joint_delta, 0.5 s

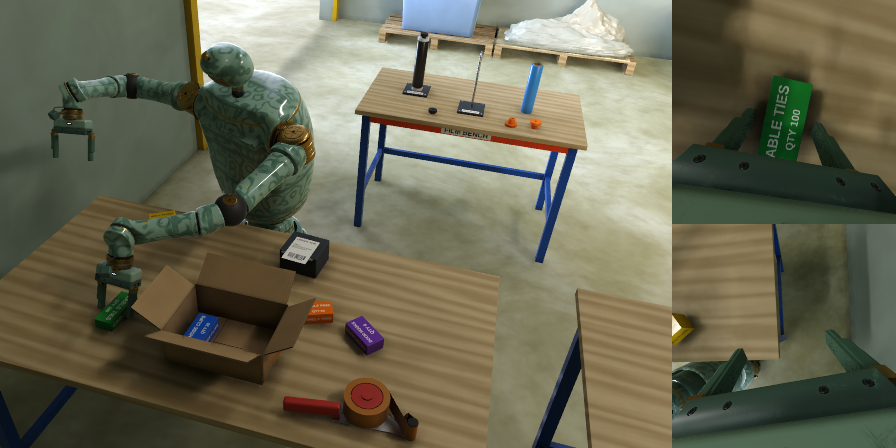R joints 55 82 -26 110 124 -98 20, 504 -415 175, 33 24 -91, 56 -83 -1, 110. L joints 89 12 -74 46 79 -90 83, 745 175 26, 35 13 -93, 37 -93 1, 80. Torso joints 198. Base. Camera 1294 1365 1149, -64 -52 -57, -65 76 5

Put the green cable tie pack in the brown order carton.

L496503498506490511501471 B500500500
